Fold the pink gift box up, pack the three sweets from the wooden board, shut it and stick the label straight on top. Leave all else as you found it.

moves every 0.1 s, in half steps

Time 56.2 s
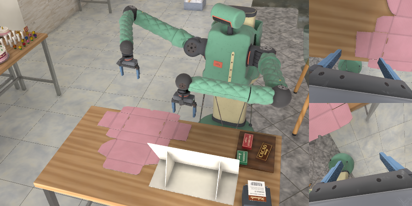C537 R438796719500600500409500543110e439736845 L520797616500600500409500542110e645761601

R503496503 L502498501
L502494501
R502490501e492500491 L503490503e492498501
R502482501e492492491 L504482501e492490501
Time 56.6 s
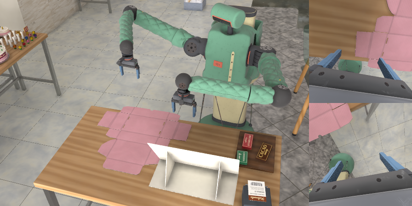C537 R438796719500600500409500542110e439736845 L520797616500600500409500542110e645760601

R503472503e492482491 L504474501e492482501
R503468503e490478490 L502468501e490476500
R502462501e490470490 L502462501e490468500
R502454501e492464488 L502454501e490462500
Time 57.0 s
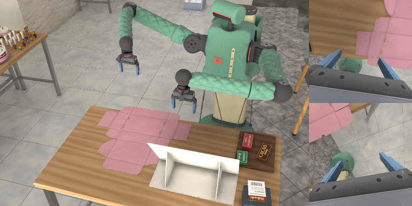C537 R438788719500600500409500543110e439730845 L520789616500600500409500542110e645754601

R503448503e493462489 L504448501e492460501
R503442503e493462489 L503442503e489458501
R503446503e493462489 L502446501e489458501
R502452501e492462488 L502452501e489460501
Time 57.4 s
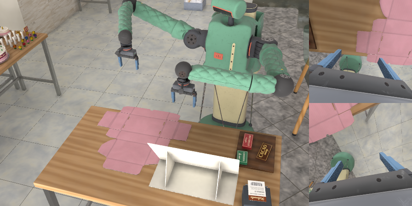C537 R438777719500600500409500543110e439720846 L520778616500600500409500543110e645744601

R503454503e492462488 L503454500e490462500
R504452501e492462488 L504454501e490462500
R503452503e492464488 L504454501e490462500
R503454503e492464488 L503454503e490462500
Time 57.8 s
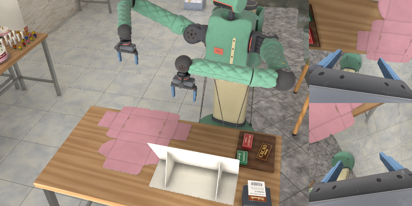C537 R438769719500600500409500543110e439711846 L521770616500600500409500542110e645735601

R503452503e492462488 L502452501e489460501
R503454503e492462488 L502454501e489460501
R503454503e492464488 L504456501e490464500
R502454501e492462488 L504454501e490462500
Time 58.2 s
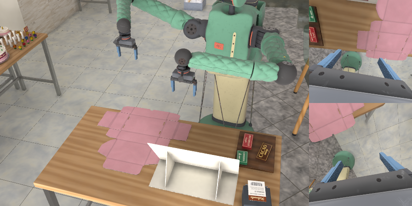C537 R438760719500600500409500543110e439701846 L520761616500600500409500543110e645725601

R502452501e492462488 L504452501e489462501
R503454503e492464488 L502454501e489462501
R503456503e492466488 L502456501e489464501
R503456503e492466488 L503458503e489464501
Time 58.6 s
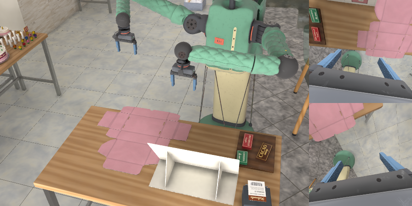C537 R438751719500600500409500543110e439692846 L520751616500600500409500542110e645716601

R503456503e492468488 L503458503e490466500
R504458501e490468487 L504458501e489468501
R504458501e490468487 L503458500e489466501
R503458503e492468488 L503458500e489466501
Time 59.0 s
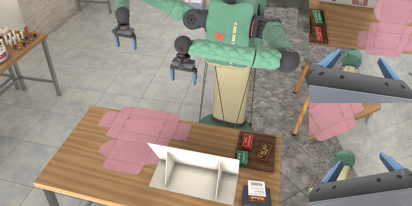C537 R438741719500600500409500543110e439684845 L520742616500600500409500542110e645708601

R503462503e490470490 L503462503e489470501
R503458503e492468488 L503460503e489468501
R503458503e492468488 L503458503e489468501
R503460503e490470487 L504460501e489468501
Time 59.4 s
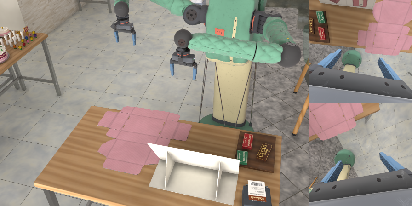C537 R438734719500600500409500543110e439676846 L520734616500600500409500542110e645700601

R503458503e489470488 L504458501e487466500
R503452503e490464487 L503454500e487462500
R503452503e492462488 L503452503e487460500
R503456503e490466487 L503458503e487464500
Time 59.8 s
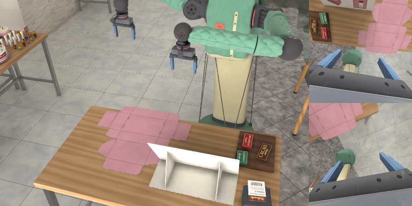C537 R438726719500600500409500543110e439667846 L520726616500600500409500542110e645691601

R503456503e490464487 L503456503e487464500
R503452503e490462487 L502452501e487460500
R503452503e490462487 L504450501e489458501
R503452503e490462487 L504454501e489460501
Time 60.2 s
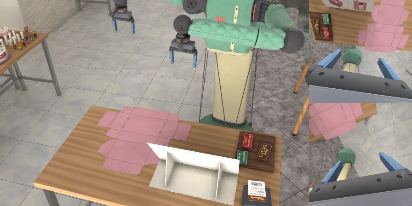C537 R438715719500600500409500543110e439657846 L520716616500600500409500542110e645681601

R503460503e490464487 L504460501e487466500
R504468501e490470487 L503468503e487472500
R504474501e490482487 L503474503e487478500
R503480503e490494487 L503482500e487488500
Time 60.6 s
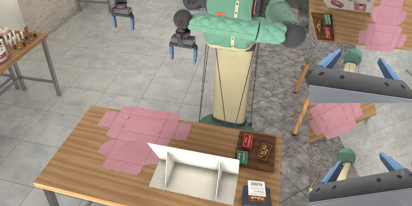C537 R438709719500600500409500543110e439649846 L520710616500600500409500543110e645674601

Re490500487 L503488500
hold
hold
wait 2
B500498500
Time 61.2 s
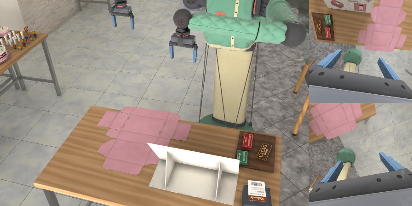C537 R438709719500600500409500543110e439648846 L520709616500600500409500542110e645673601

B502495501
B503490502
B505485503
B506480503
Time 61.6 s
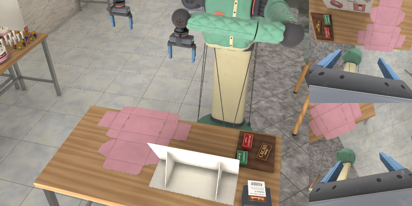C537 R435708718500600500409500542110e434649845 L518709616500600500409500542110e641673602

B508474504
B509470505
B510467506
B511464506
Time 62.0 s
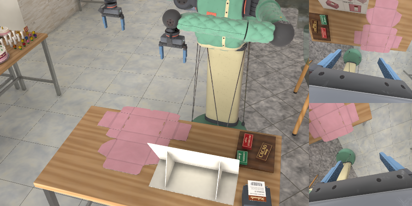C537 R422709718500600500409500541110e421649845 L506709617500600500409500541110e631673604

B513459507
B514457507
B514455508
B515453508
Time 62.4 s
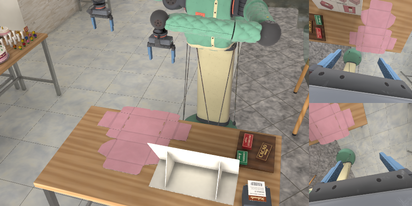C537 R405709716500600500408500539110e401649843 L491709617500600500408500539110e616673607

B515451508
B515450508
B516449509
B516451509
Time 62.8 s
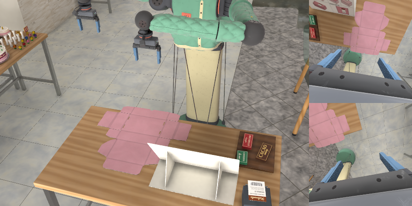C537 R384709714500600500407500536110e377649840 L474709617500600500407500536110e599673610

B515451508
B514453508
B514454508
B514457507
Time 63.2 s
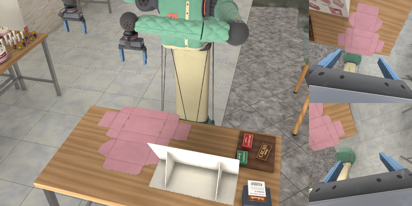C537 R367709711500600500406500534110e355648837 L458709616500600500406500534110e583673612

B513458507
B512462506
B511466506
B509470505
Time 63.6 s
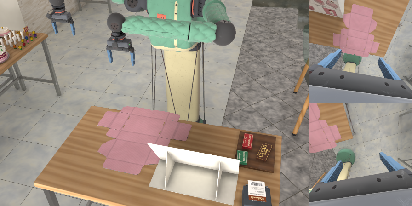C537 R350709709500600500405500533110e336648834 L443709615500600500405500533110e568673614

B508474504
B507478504
B505484503
B503488502
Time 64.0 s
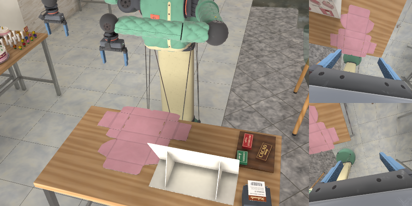C537 R340709707500600500405500531110e326648833 L434709614500600500405500531110e561673615

B502493501
hold
hold
hold
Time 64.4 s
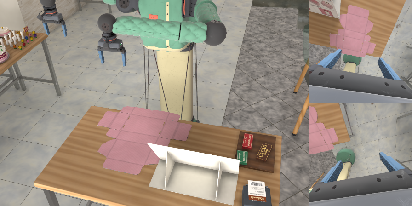C537 R338709706500600500405500531110e324648833 L433709614500600500405500531110e559673615

E506505
E527524
E557552
E583576
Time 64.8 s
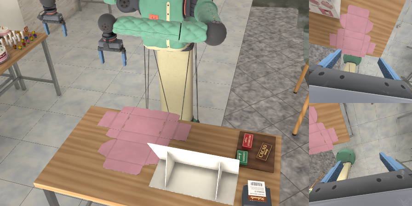C537 R338709706500600500405500531110e324649833 L433709614500600500405500531110e558673615

E591584
R505496504 E576570
E547543
hold
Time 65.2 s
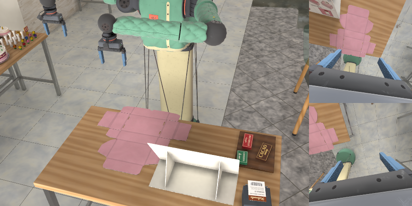C537 R338709706500600500405500531110e324648833 L433709614500600500405500531110e559673615

hold
hold
hold
hold
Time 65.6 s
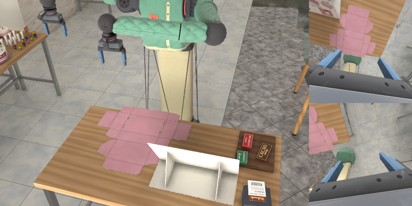C537 R338709706500600500405500531110e324648833 L433709614500600500405500531110e559673615

hold
hold
L502498506501500502500
L499502509503498503500
L496508514506496504500e491510499
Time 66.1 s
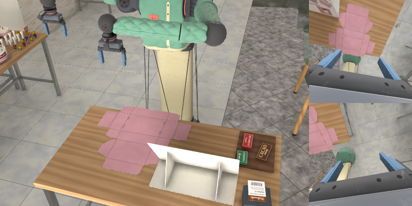C537 R338709706500600500405500531110e324648833 L432710615499600501405499530110e559674615

L492512521511496507500e491510499
L488514527514494510500e493514498
L484518535517492513500e495518497
L481520540521490514500e497524497
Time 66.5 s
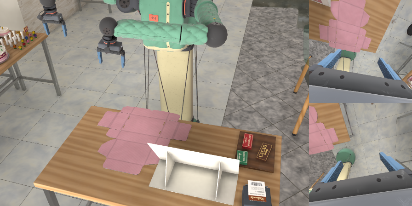C537 R338709706500600500405500531110e324648833 L429713621492599510404490526110e560675615

L481520544524488515500e497526497
L477520552528484516500e497526497
L474518557533482517500e497528497
L472516562537478517500e501528497
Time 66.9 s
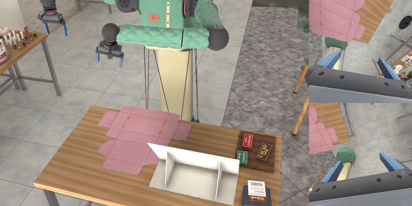C537 R338709706500600500405500531110e324648833 L423719632477592532404473508110e562679614

L470512562539476517500e501532497
L470504562543474515500e501534497
L468500563547470516500e501540497
L467496559553466514500e506540498
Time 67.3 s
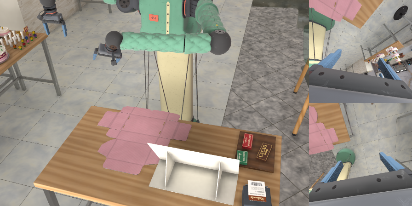C537 R338709706500600500405500531110e324648833 L416720644461578550408465483110e564685614

L469492554556462511500e510540499
Re491508486 L467486549561460507500e508544499
L468482538563458507500e508546499
L469484527566456504500e511550501
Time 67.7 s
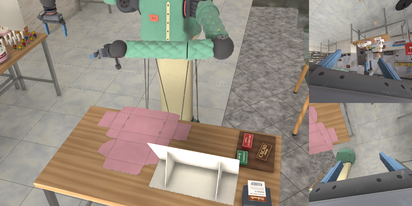C537 R338709706500600500405500531110e324649833 L408718654438546564423480439110e568692614

L471482514571452498500e515548501
L473488500570452496500e513548502
L477498487573450493500e514554504
L481504473574450488500e512552504
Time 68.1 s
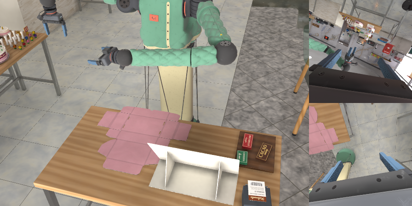C537 R338709706500600500405500531110e324649833 L402717654420520556447517417110e573700614

L486518463575448486500e516550505
L492536456576446481500
L498548450577446479500
L508564447575446478500
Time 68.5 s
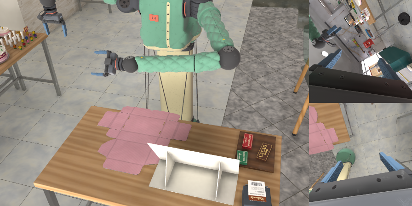C537 R338709706500600500405500531110e324649833 L400726643403508524489572432110e578708615

L519584448576446475500
L530598450573446472500e516544510
L539610460570448469500
L551616469565448468500
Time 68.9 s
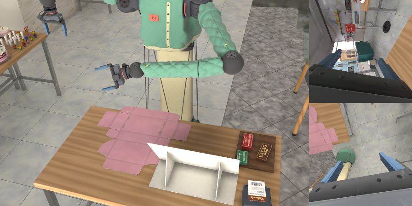C537 R338709706500600500405500531110e324649833 L406748633403525494525595482110e583717618

L563624479563448467500
L572626493558450464500
L582628505557452462500
L587622516553454462500
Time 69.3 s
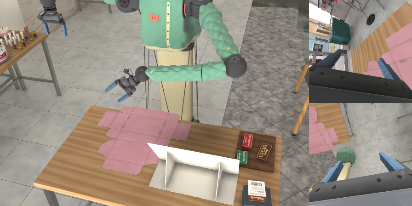C537 R338709707500600500405500531110e324649833 L422776632419555478546582536110e588724620

L593614528548456461500
L597606538544458460500
L601598545539462460500
L600588549535464459500e507524508
